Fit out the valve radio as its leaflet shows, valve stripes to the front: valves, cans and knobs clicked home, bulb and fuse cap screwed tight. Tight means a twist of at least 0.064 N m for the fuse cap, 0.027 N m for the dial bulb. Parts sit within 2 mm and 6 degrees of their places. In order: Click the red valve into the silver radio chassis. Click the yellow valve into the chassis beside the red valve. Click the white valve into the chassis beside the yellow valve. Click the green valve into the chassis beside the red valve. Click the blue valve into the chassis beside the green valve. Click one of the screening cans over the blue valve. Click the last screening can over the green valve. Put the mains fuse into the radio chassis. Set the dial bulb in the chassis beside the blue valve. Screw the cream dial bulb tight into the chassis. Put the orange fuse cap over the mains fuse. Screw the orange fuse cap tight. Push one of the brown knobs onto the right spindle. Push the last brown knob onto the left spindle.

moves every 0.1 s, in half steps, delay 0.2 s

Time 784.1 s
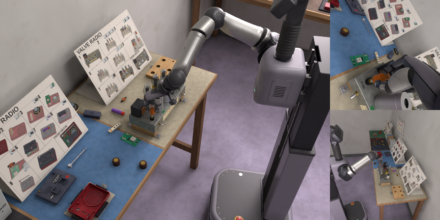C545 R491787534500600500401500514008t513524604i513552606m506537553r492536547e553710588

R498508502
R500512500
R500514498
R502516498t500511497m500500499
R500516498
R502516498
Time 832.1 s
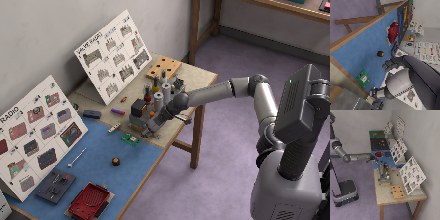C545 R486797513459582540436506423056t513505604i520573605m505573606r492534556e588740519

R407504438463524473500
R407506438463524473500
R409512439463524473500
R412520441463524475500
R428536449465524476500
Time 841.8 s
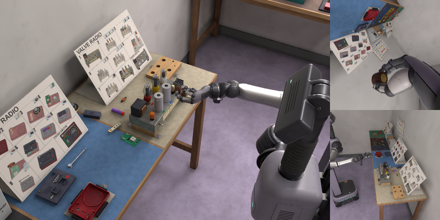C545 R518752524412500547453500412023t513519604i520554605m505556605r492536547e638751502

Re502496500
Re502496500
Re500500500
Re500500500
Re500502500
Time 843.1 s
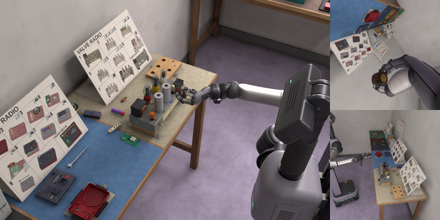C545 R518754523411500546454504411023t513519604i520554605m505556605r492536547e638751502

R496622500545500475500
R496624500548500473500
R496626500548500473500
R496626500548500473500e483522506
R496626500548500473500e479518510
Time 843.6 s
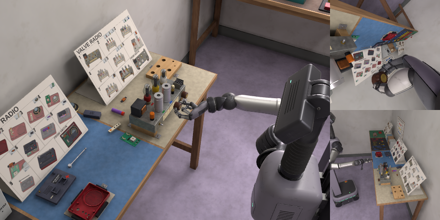C545 R518778524411500546457537418023t513519604i520554605m505556605r492536547e636759501

R494624499548500473500e470510518
R490620503546500473500e457482537
R477598509539500478500e442472549
R462570518528498483500
R455538519517498490500
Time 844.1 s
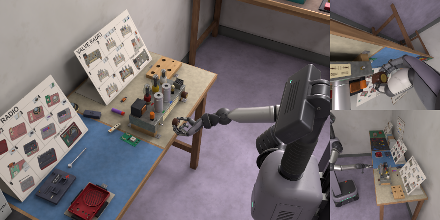C545 R517800524412500547464565433023t513519604i520554605m505556605r492536547e632761503

R459516519
R472504513
hold
hold
hold
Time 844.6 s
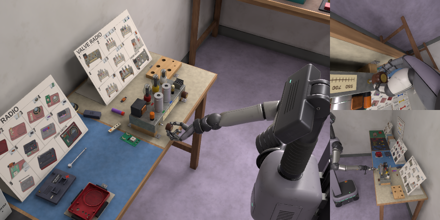C545 R510809528411500546470575442023t513519604i520554605m505556605r492536547e622760510

hold
hold
hold
R498500498
R496500498
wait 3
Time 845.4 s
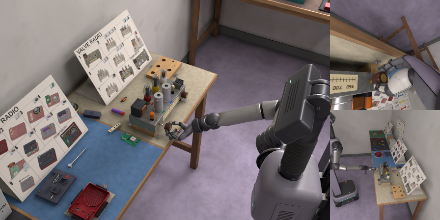C545 R509809528411500546470575442023t513519604i520554605m505556605r492536547e621760510

hold
R494500499
R486500500
R479500506
R475500507
R475500509t503529489i498487496
R477498509
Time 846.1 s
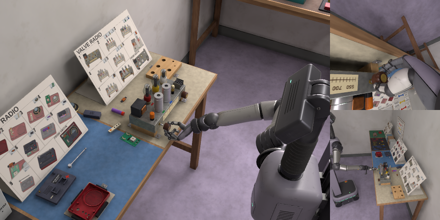C545 R507809529411500546470576442023t513519604i520554605m505556605r492536547e619760511

R479498508
R481500508
R481500508
R481500506
R481498508
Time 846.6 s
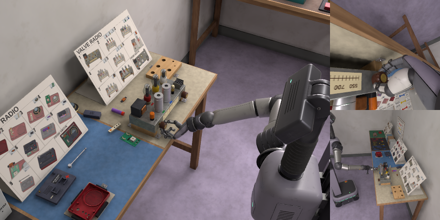C545 R503809531411500546470575442023t513519604i520554605m505556605r492536547e614758514

R477498509
R477498509
R477498509i498487495m499486494
R477498509
R475498509
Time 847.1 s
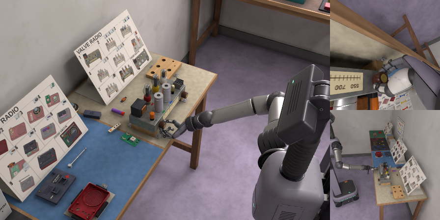C545 R502809531411500546470575442023t513519604i520553605m505555604r492536547e612756515

R474496511
hold
hold
hold
hold
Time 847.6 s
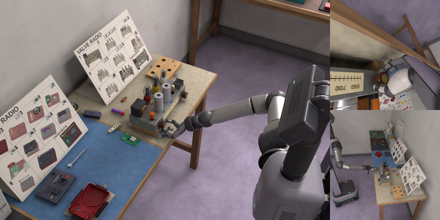C545 R502810532411501546470575442022t512518604i520551604m504554603r492536547e610756515

R496496498t501516496i499495498m500494498
R500490496t500501500i500500501m500499500
R500488496t500499500i500501500m500501500
R503488494t500498500i500502500m500503500
R516486486t500497499i500503499m500503500
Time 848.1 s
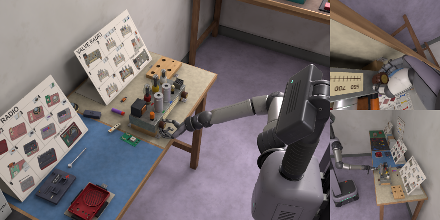C545 R502810532411501546470575441025t513516604i520553605m504554603r492536547e612757515

R533482478t500494500i500509500m500508501r500499502
R554468466t500489500i500518500m500518501r500499504
R569450462t500492501i500519500m501514502r500498505
R567428464i499512500r500499505e589508450
R558414471i499502500r500499504e578496455
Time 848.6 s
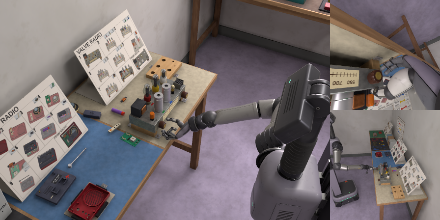C545 R507806528411501546470575441048t512508604i521568605m504569605r492535550e619760511

R543412477r500500503e561496461
R532422482
R522438487t500501500
R513454490
R507470493
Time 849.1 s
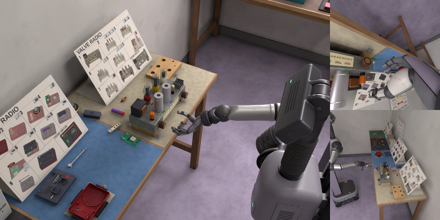C545 R518790523411501546470575442056t512505605i520574605m505573605r492534555e634760502

hold
hold
hold
hold
hold
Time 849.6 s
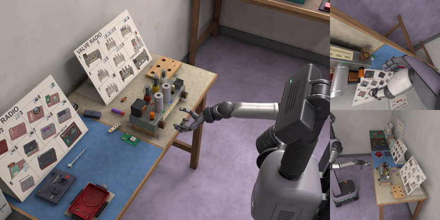C545 R519787523411500546470575442055t512505605i520574605m505573605r492534555e636759501

hold
hold
hold
hold
hold
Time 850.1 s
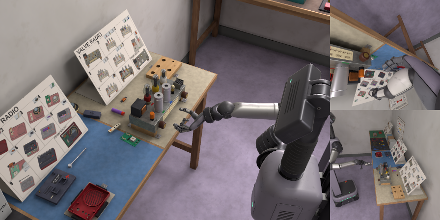C545 R519787523411500546470575442055t512505605i520574605m505573605r492534555e636759501

hold
hold
hold
hold
hold
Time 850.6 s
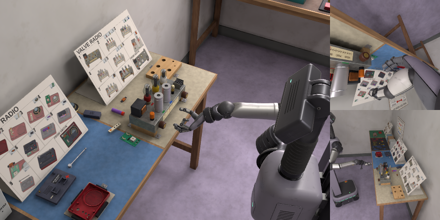C545 R519787523411500546470575442055t512505605i520574605m505573605r492534555e636759501

done
